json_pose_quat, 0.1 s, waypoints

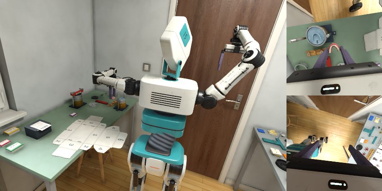R 330 -385 1358, 0 0 -100, 0 -100 0, 128. L 455 548 930, -1 -1 -100, -99 11 1, 52. Base. Camera -908 -50 1566, 91 19 -38, 24 -97 9
{"right": {"position": [0.330, -0.385, 1.358], "rotation": [0.000, -1.000, 0.001, 0.000], "gripper": 0.128}, "left": {"position": [0.455, 0.548, 0.930], "rotation": [0.005, 0.667, -0.745, -0.001], "gripper": 0.052}, "base": [0.000, 0.000, 0.000]}

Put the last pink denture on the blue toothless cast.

{"right": {"position": [0.330, -0.386, 1.358]}, "left": {"position": [0.481, 0.547, 0.934], "rotation": [0.001, 0.674, -0.738, -0.001], "gripper": 0.046}}
